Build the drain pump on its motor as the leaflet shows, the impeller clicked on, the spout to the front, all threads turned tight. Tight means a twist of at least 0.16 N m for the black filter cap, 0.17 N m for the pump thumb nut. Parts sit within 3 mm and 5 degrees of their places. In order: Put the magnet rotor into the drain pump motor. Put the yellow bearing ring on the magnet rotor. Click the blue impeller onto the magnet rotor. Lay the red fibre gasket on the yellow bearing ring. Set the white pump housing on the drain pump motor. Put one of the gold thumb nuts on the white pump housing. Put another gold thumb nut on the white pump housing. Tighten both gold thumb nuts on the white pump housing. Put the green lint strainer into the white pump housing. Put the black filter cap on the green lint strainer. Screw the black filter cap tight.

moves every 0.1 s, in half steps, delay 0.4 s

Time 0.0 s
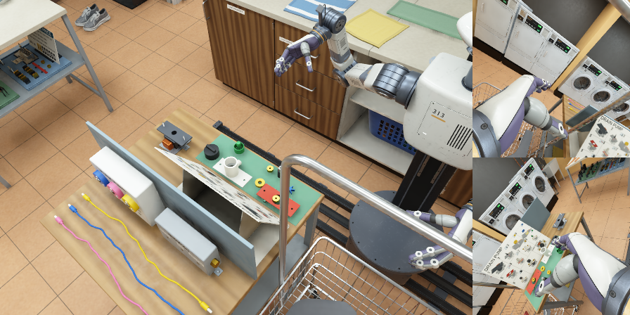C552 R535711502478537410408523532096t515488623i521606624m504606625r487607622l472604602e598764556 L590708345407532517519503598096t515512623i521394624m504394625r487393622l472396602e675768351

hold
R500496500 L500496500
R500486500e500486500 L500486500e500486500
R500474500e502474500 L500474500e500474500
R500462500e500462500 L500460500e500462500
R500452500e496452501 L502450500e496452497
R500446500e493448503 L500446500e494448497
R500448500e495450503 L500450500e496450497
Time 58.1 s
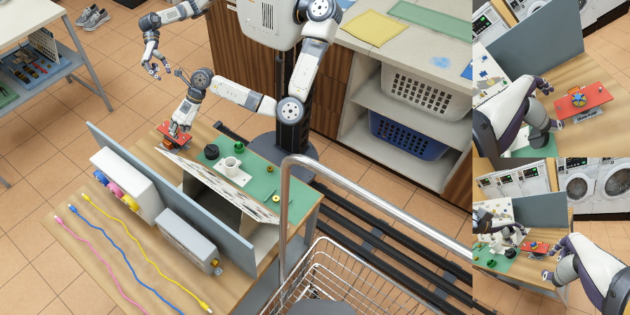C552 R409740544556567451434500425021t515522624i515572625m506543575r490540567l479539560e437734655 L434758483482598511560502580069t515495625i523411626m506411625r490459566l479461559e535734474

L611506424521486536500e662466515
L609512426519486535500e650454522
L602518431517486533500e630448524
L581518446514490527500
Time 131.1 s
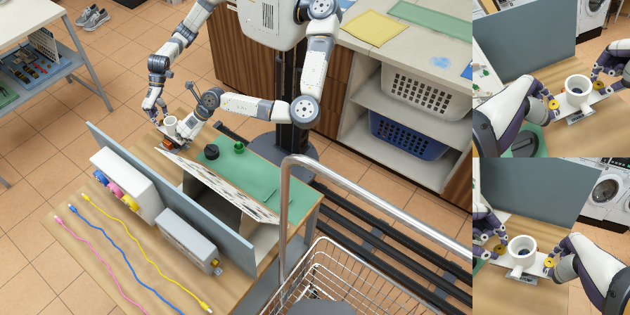C552 R407766504526591467421500438010t514529624i515564626m507545563r490542557l478541552e427746615 L430766483473591531575499567009t515470624i515436625m507456565r490459557l479460552e542720460

R506500499502564500500 L494500499502564502500
R506500499502564498500t501508498i501491498e533506434 L494500501502566500500
R504500499500552500500e506494450 L496498501502554502500
R502500500500528500500 L497498504500530502500
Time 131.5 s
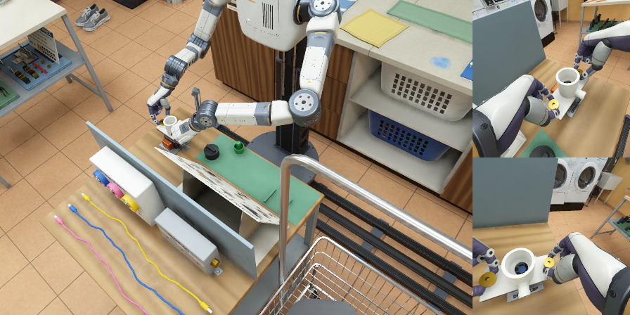C552 R407766504507590457401499483010t515529624i516563625m507545563r490543556l478542551e441755606 L430766483491591541597499524010t515470624i515436625m507455563r490459556l478459551e539711456

Rt503507499i501492498m499500501
Rt503506499i501494498r500500501l500500501
R500500500500500500500t502505499i500494498m500500502
Rt502504499i500495499m500500503r500499502l501499502
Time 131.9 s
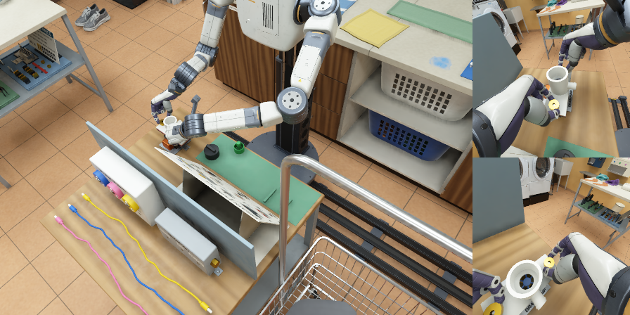C552 R407766504490590458403500522010t514529624i516564626m507545563r490543556l478542551e448757594 L430766483507590542599499485010t516470624i515436625m507455563r490457556l478459551e530712461

R500500500500498500500t501503499i500496499m500500502 L500500500500498500500t500489497i502510497
R500500500500482500500t501502500i501499500m499500500r500499500l501500500 L502500500500484500500t500496499i501504499
R498500500500464500500t500499500i501501500m500500498r500501499l500501499 L504500501500464498500t500501500i500499500
R496500501502448500500t500497500i500503500e457488556 L506500499500448498500t500503500i499497500
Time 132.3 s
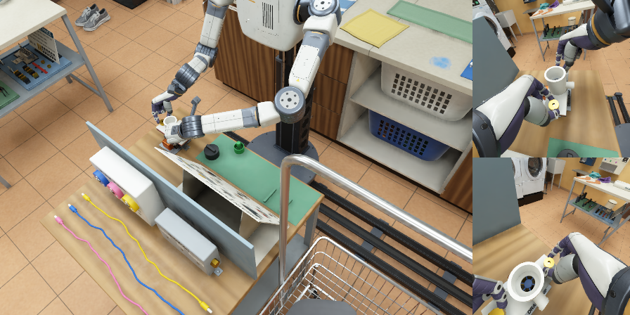C552 R407766504487590459404500529011t515528624i516563626m506545563r490543557l478542552e448756593 L430766483509591541597500477010t515470624i515436625m507455563r490457556l478459551e529712461

R496500501500440500500t500495500i500504500r500501499 L506500499500440500500t501504500i500497500e549500481
R494500501500438500500i500505500m500500502r500498503l500499502 L506502501500436500500i500498500
R494498499500436500500t500498500m500500506r500498504l501497503 L506502503500434500500
R494498497500432500500i499502500m500500507r500499503l501498504 L504500503500434500500
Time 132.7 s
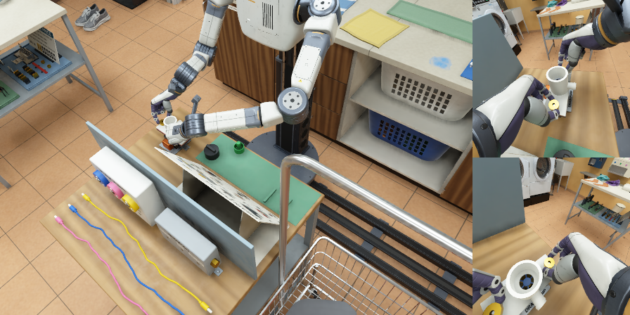C552 R407766504492590458402500518012t515528625i516565626m506545564r490542558l478541552e445756596 L430766483505591542599499489011t514471624i516435625m507455563r490457556l478459551e532711459

R494500497500430500500m500500506r500498503l500500502 L504500503500430500500
R494500497500428500500m500499505r500498503l500500502 L502500500500426500500
R496500497500418500500i500499499r500499503 L502500502500416500500
R495500495500406500500m500500502r500500502l500500502 L503500505498406500500t500501500m500501502r500501501l500501501
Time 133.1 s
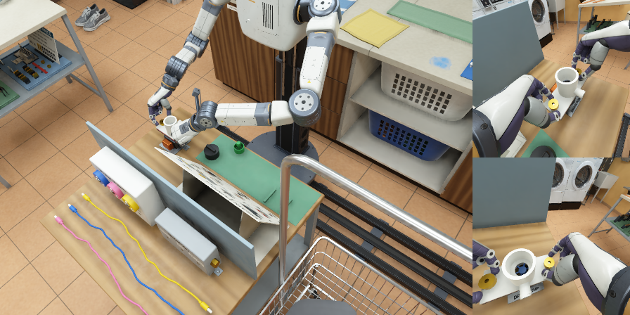C552 R407767504510591459403500475019t515523625i516570626m506544566r490541559l478540554e435752608 L430766483487591540595499532016t515475624i515432625m507455563r490457556l478459551e541711456

R493500495500402498500m500500501r500500502l501500502 L503500505498400500500m500501506r500501502l501502503
R491498493500402498500m500500501r500500502 L501500506498400500500i500499500m500502507r500502506l500502505e424546571
R493500491500400500500l501500502 L499502506500398500500m500501507r500501504
R500498490498394500500r500501501 L499502508500394498500m500500502r500503504
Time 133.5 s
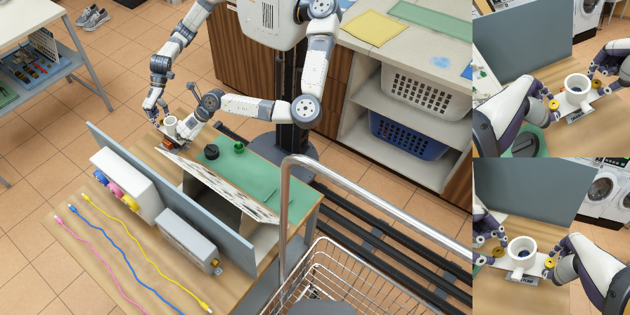C552 R407767504527591468424500435019t515523624i515571626m506544572r490539563l478540556e422741616 L431766484471591531572499570017t515475624i515432625m507455563r490457556l478459551e541722462

R503496492498404500500l500500501 L501502508498404498500i500499500m500500502r500502503l501500502e405514590
R503494494498442500500 L501502508498442498500m500500502r500501503e441500553
Lr500500502l501500502
L502500500m500500502r500500502l500500502
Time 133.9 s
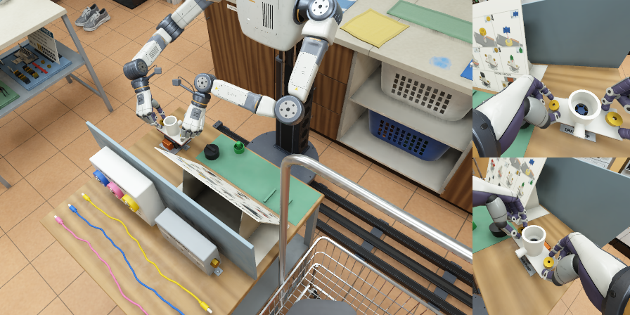C552 R406767504541591497491501400018t515523624i515570625m506543574r490539565l479539559e411731607 L430766484457590501502499600017t515476624i515431625m507457570r490459561l478461555e528732476

Lm500499502r500500502
Lr500499501
Lr500499501l500500501
hold
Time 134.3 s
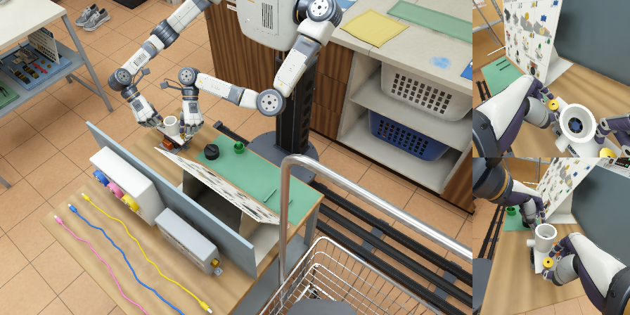C552 R406766503539591514535500406018t515523624i515570625m506543574r490540566l479539560e409726592 L430766484461590483459500591017t515476624i515430625m507457572r490461564l479461557e516734488

L498500500
hold
hold
hold
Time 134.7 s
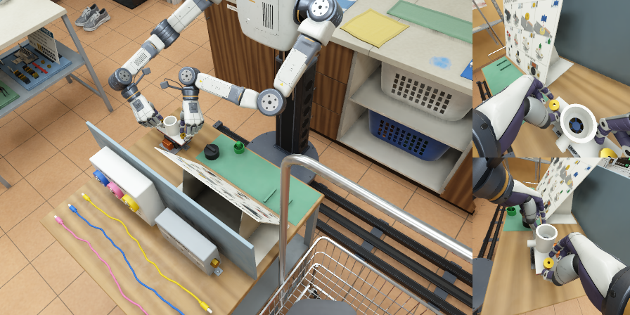C552 R407766503539591514534500406018t515523624i515570625m506543574r490540566l479539560e409727592 L431766484461591483459500591018t515476624i515430625m507456574r490460565l479461559e516734488

Rt500505500i500496500 Lt500496500i500504500
hold
Rt500505500
Rt500501500i500496500 Lt500497500i500504500
Rt500502499i500499500 Lt500496500
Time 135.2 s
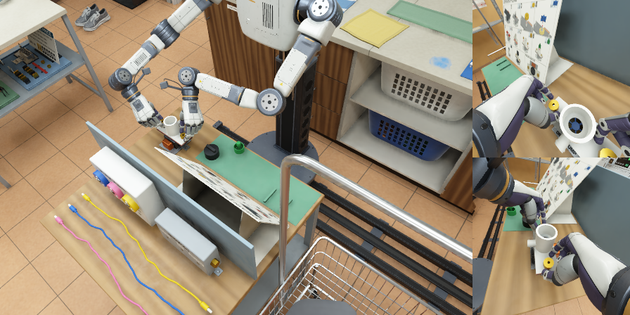C552 R406766503539591514534500406018t515523624i515570625m506543574r490540566l479539560e409727592 L430766484461591483459500591018t515476624i515430625m507456574r490460566l478461560e515733488

Rt501506498i501496499m500500499r500500499l500500499 Lt500501500i500499500
Rt501512497i501491497m500500497r500500497l500500497 Lt500495499i500504499m500500499r500500499l501500499
R500500500t501515496i501488496l501500497 Lt501490497i501509497m500500497r500500497l501500497
Ri501489497m500500497r500500497 Lt502486496i502512496
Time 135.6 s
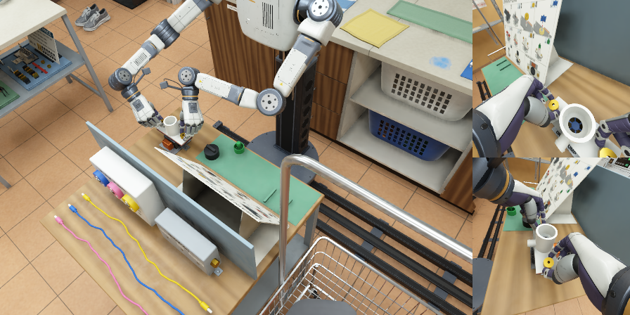C552 R406766503539591514534500406012t515527625i515566625m506543574r490540566l479539560e409727592 L430766484461591483459500591013t515473624i515434625m507456574r490460566l478461560e515733488

Rm500500497r500500497l501501498 Lm500500497r500500497
R500500500500516500500m500500497l501500498 L500500498500516500500t501487497i501512497m500500497r500500497l501500497
R497502504500558500500i502489497m500500497r500500497l500500498 L501500494500558500500i501512497m500500497
R499502508500594500500m500500497r500500497l500500498 L502500490500592500500m500500497r500500497e589486413
R501502508500602500500e521528609 L502500490500602500500m500500497r500500497l500500498e596472406
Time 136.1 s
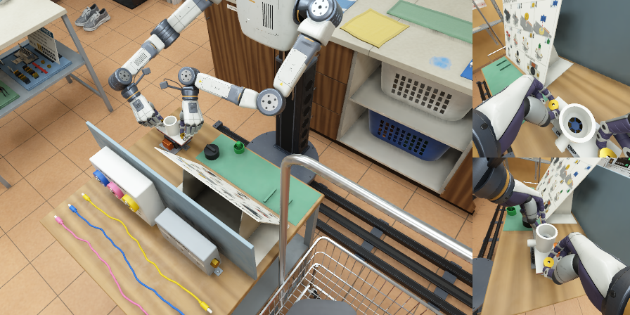C552 R406766503539591514534500406009t515529624i515564624m507543571r490540563l479539557e409727592 L430766484461591483459500591010t515471624i515436625m507456572r490460564l479461557e515733488

R501502506498598500500m500500497r500501497l500501498e528528581 L499500492500598500500e586464418
R501502506498594498500 L497502491502596500500m500500497r499499498l500499498e576456431
R503502505498596500500 L497502493502598500500e563448437
R504502503500594500500t503512497m500501498r500501499l500501499 L497502493502596500500
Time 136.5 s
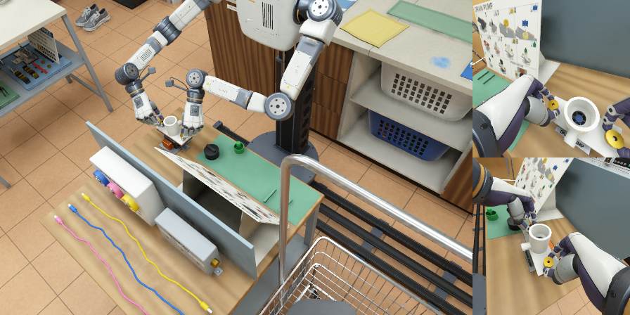C552 R406766504541591500500500400009t514529624i516564625m507543567r490540560l479540554e410730605 L430766484458591497493500600010t515471624i515437625m507456568r491460561l480461555e525733479

R504500503498586500500 L495502495502586500500t500487496m500499498r500499499l500499499
R502500502498576500500 L495500495502574500500
R502500502500568500500t504513497m500501499r499501499 L496500497502566500500
R502500500500564500500 L494502497502564500500r500499499l500499499
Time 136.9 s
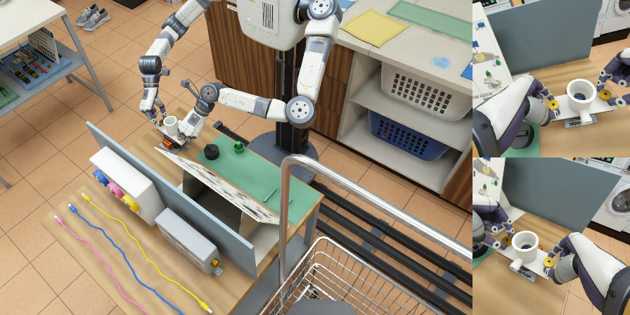C552 R406767504533591474437500422009t514530624i516564625m507543564r490541557l479541552e417736617 L430766484466591524558500582009t516470624i515436625m507456565r490460558l479460552e540724464

R504500501500562500500 L494502497500562500500
R504500501502564500500 L494500497500562502500
R504502499502566500500 L494500499500564502500t499488496r499499499
R502500498502562500500 L494500499502562500500
